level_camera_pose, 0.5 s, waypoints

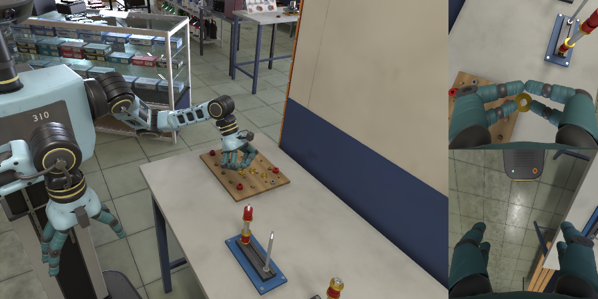R -252 510 407, 0 100 0, 74 0 67, 112, tips 19 -66 131, 19 66 131, -19 66 131, -19 -66 131. L 89 648 825, 37 86 -36, -69 0 -72, 0, tips 19 9 105, 19 -6 103, -19 -17 109, -19 17 109. Base. Camera 802, 2 57 82, 100 -3 0
R437627352500600500574500567112t500500500i500500500m500500500r500500500 L522662456537586464431500428000t500500500i500500500m500500500r500500500 B500500500

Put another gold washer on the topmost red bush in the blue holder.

L526651418544585471445500417000t500500499m500512492r500488492
